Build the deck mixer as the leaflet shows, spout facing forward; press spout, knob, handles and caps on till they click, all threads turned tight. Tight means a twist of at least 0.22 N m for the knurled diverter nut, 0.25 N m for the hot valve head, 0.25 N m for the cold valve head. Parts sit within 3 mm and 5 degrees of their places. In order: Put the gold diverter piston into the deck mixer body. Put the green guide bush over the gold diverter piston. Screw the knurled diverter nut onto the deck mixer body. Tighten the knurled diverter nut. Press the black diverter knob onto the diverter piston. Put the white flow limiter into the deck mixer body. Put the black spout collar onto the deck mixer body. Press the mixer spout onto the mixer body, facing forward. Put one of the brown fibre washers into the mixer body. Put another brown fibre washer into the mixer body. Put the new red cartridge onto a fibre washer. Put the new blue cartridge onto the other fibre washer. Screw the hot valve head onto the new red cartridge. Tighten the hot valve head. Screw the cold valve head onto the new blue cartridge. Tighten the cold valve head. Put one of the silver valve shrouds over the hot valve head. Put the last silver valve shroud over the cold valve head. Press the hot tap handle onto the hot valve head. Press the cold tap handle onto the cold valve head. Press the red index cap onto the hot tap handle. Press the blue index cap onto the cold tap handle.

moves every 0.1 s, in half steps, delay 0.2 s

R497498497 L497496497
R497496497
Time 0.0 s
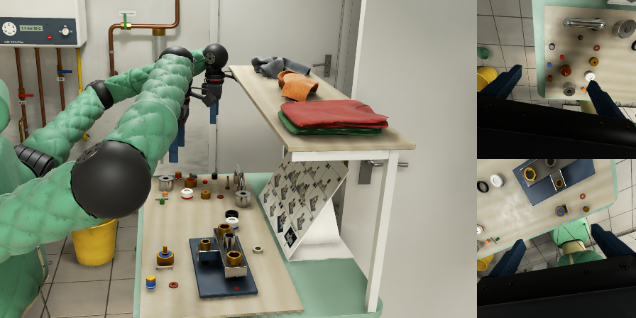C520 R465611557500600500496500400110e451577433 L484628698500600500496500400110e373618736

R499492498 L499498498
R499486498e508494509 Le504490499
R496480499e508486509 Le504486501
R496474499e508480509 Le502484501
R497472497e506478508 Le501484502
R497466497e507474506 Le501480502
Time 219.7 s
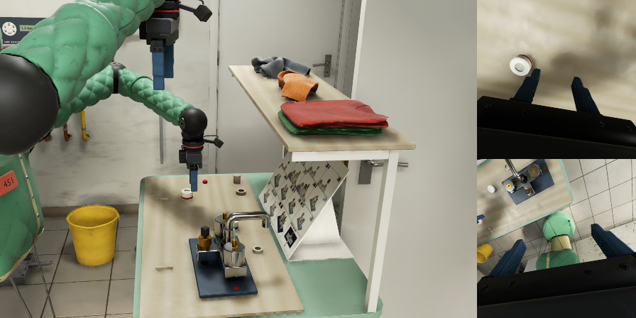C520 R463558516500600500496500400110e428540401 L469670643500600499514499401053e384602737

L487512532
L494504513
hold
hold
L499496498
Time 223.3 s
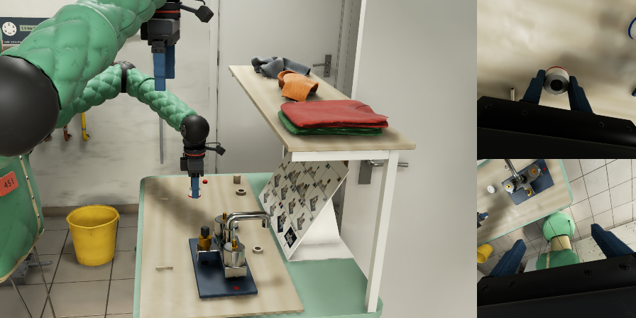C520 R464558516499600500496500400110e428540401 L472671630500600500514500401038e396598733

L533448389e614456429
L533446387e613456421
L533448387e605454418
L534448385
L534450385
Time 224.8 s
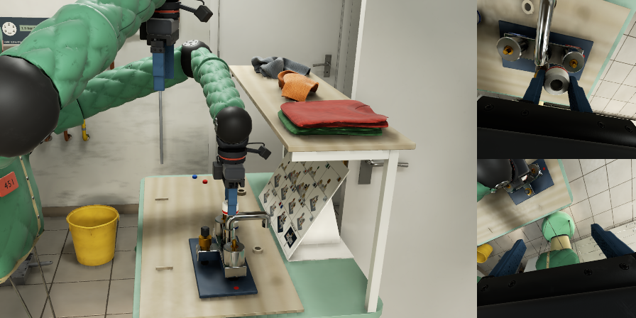C520 R463558515500600500496500400110e428540401 L500642540499600501514501401038e466568663

L503536490e514522479
L498516501e507512490
L497504503
hold
hold
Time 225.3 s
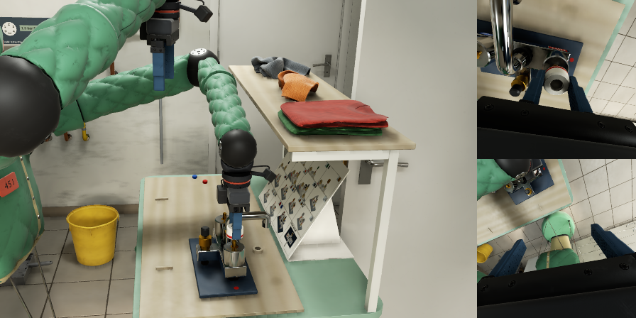C520 R463558516500600500496500400110e428540401 L502653533500600500514500401038e472573653

hold
hold
L497498503
L496498507
hold
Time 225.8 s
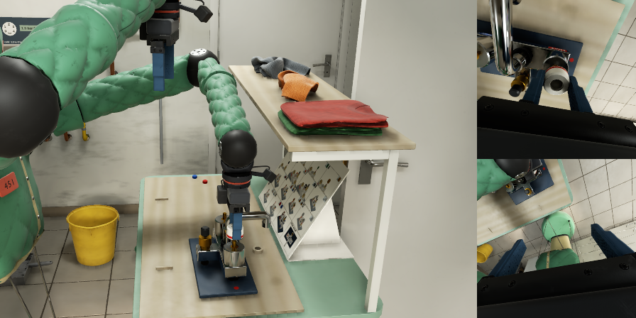C520 R463558515500600500496500400110e428540401 L502653533500600500514500401038e472573653

hold
hold
L499498502
L498504499
L498512499
L498514501
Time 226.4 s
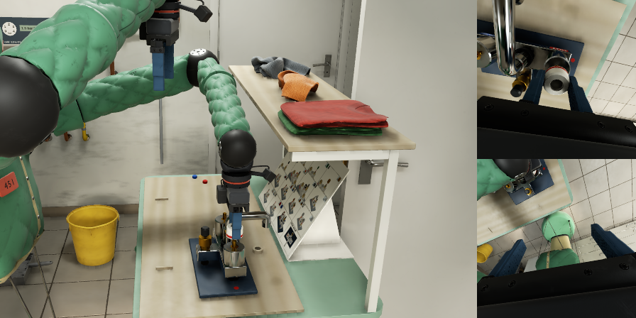C520 R463558515500600500496500400110e428540401 L502653533500600500514500401038e472573654

L498512501
L498514501
L498518501
L498516501
L499508502
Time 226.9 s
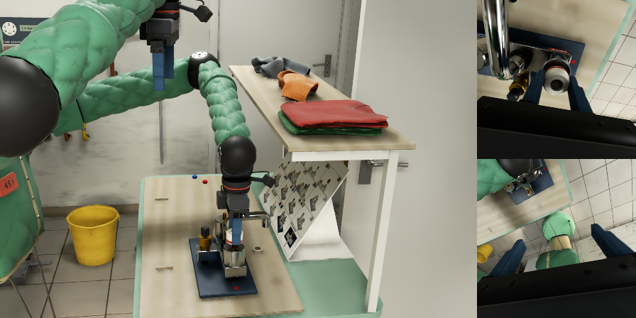C520 R463558515500600500496500400110e428540401 L502657533500600500514500401038e473576653

L499508502
L498512501
L498520501
L499528502
hold
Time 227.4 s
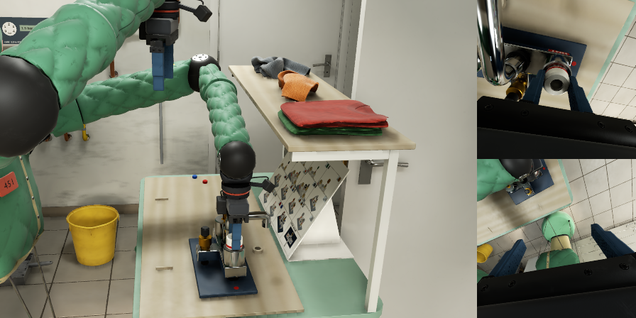C520 R463558516500600500496500400110e428540401 L502660533500600500514500401038e473577653

L499528502
L499528502
hold
L499526502
L499514502e504506493
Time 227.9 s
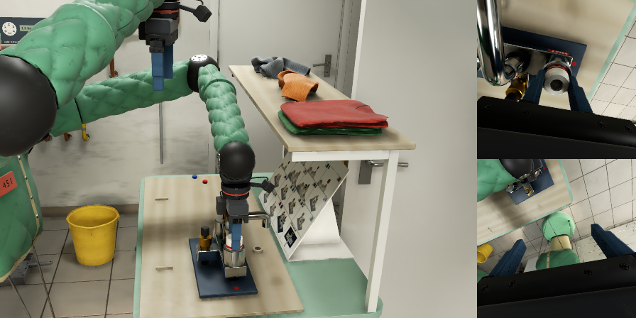C520 R463558516500600500496500400110e428540401 L502660533501600500514500401038e473578653

L499502502500500500511
L499500502
L498498501
hold
L493488502
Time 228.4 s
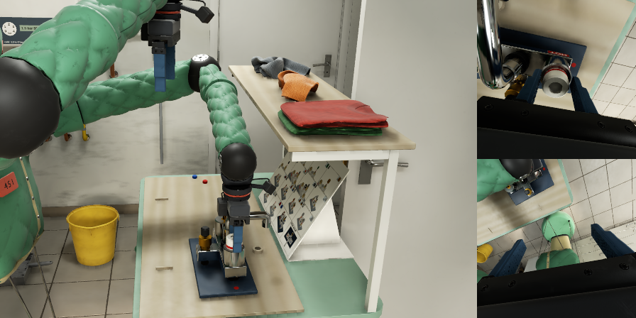C520 R464558515499600500496500400110e428540401 L503661533500600500514500401049e473577653

L495470503
L493450504500500500505
L472436519
L449434539e474470540
L451446575e461478570
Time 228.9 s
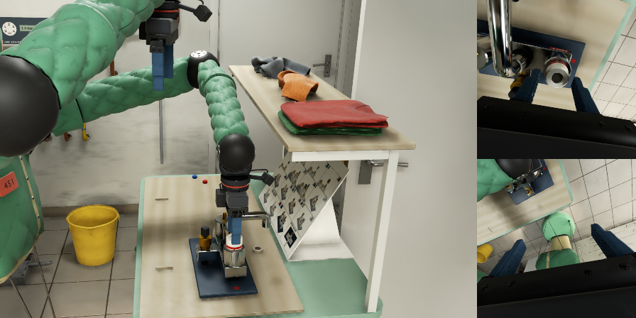C520 R463558515500600500496500400110e428540401 L501654534500600500514500401054e472575654

L471460606e450492592
L490482626
L505502631
L515524627e446538592
L518534622e446538584
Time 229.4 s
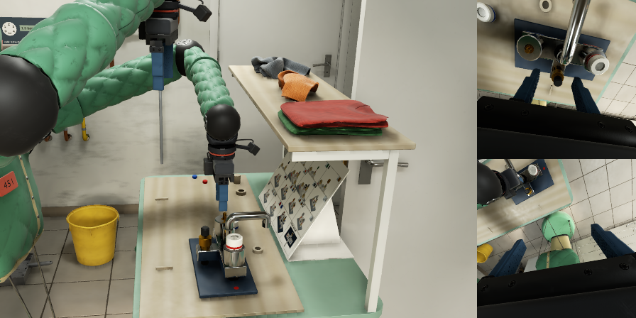C520 R463558516500600500496500400110e428540401 L493644557501600500514499401054e460569675

L519544614e449542575
L517556611e454550566
L517570605e458554557
L514578594e463548548
L510584580e470546537
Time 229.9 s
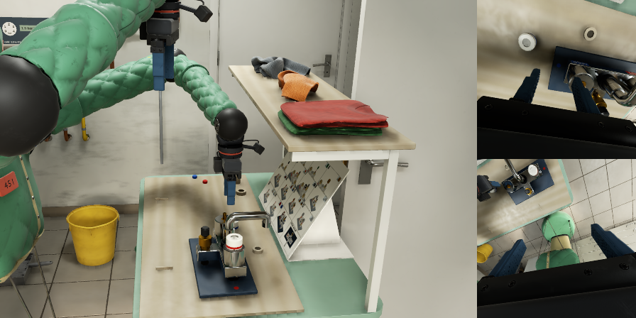C520 R463558516500600500496500400110e428540401 L499656588500600499514499401054e445579699

L507578562
L503558540
L500534521
L496514507
hold
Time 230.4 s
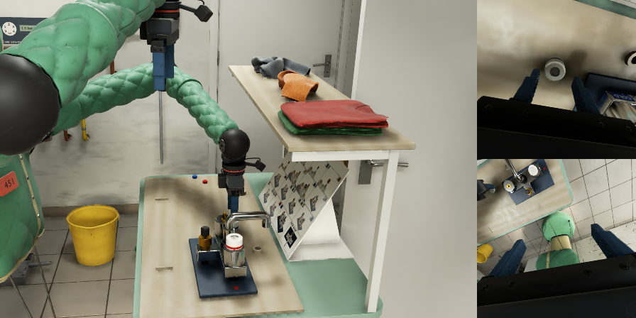C520 R463558516500600500496500400110e428540401 L501675605500600499514499401054e436590709

L499496498
hold
hold
hold
L497496497
L498496493
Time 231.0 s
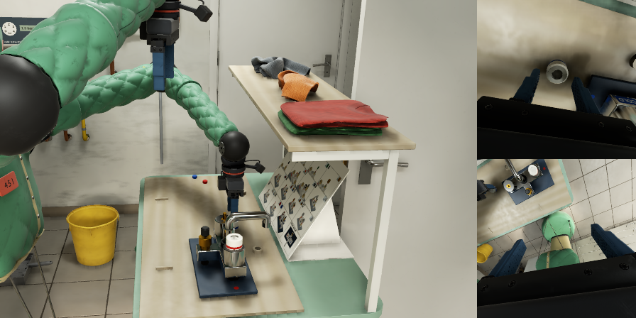C520 R463558516500600500496500400110e428540401 L501677606500600500514500401054e435591710

hold
hold
hold
L498512499
L498526499
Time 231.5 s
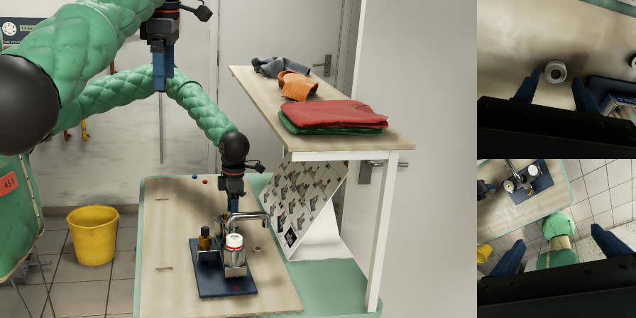C520 R463558516500600500496500400110e428540401 L501676605500600500514500401054e435591709

L496536499
L496532499e517510486
L498522499e514508489
L499508498e510506493
L497502497
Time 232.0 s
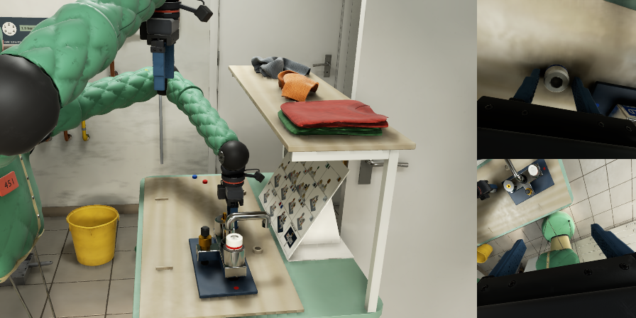C520 R463558516500600500496500400110e428540401 L501684606500600500514500401054e437594709

hold
hold
L498496499500500500475
hold
hold
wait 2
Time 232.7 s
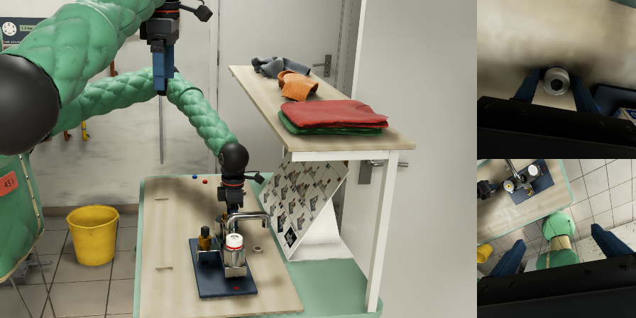C520 R463558516500600500496500400110e428540401 L501685606500600500514500401044e437594709

hold
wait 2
L499482498
L498464493
L494446471
L490436447
